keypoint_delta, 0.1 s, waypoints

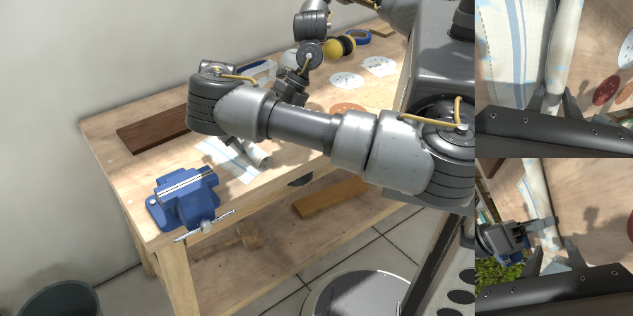R 69 638 881, -50 80 -34, 66 60 45, 44. L -6 703 876, 34 91 23, 75 -40 52, 33. Base. Camera 732, -3 65 76, 100 5 0

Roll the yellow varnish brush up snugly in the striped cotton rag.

R469536479513514508505500503 L475518483550434535575461552 B500500500
